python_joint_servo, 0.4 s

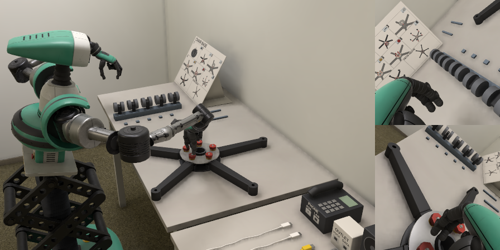R joints 112 63 -103 96 126 -65 -63, 517 -214 93, 1 0 -100, 6 100 0, 38, tips 15 20 124, 23 73 125, 6 74 125, -10 41 66, -22 39 60. L joints 110 123 -79 123 105 -71 -14, 352 468 188, 0 0 -100, -97 25 0, 52, tips 15 -13 124, 24 -81 126, 6 -80 125, -10 -40 66, -21 -39 60. Torso joints 167. Base. Camera -10 -1567 954, 31 83 -46, 93 -37 -3
right.servo_j([1.958, 1.097, -1.797, 1.673, 2.199, -1.133, -1.104])
right.gripper.move(0.038)
right.move_thumb(0.015, 0.020, 0.124)
right.move_index(0.023, 0.073, 0.125)
right.move_middle(0.006, 0.074, 0.125)
right.move_ring(-0.010, 0.041, 0.066)
right.move_little(-0.022, 0.039, 0.060)
left.servo_j([1.925, 2.144, -1.372, 2.146, 1.831, -1.235, -0.245])
left.gripper.move(0.052)
left.move_thumb(0.015, -0.013, 0.124)
left.move_index(0.024, -0.081, 0.126)
left.move_middle(0.006, -0.080, 0.125)
left.move_ring(-0.010, -0.040, 0.066)
left.move_little(-0.021, -0.039, 0.060)
torso.move(0.167)
base.move(0.000, 0.000, 0.000)

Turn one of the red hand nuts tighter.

right.servo_j([1.932, 1.089, -1.801, 1.667, 2.190, -1.101, -1.103])
right.move_index(0.023, 0.072, 0.125)
right.move_little(-0.021, 0.040, 0.059)
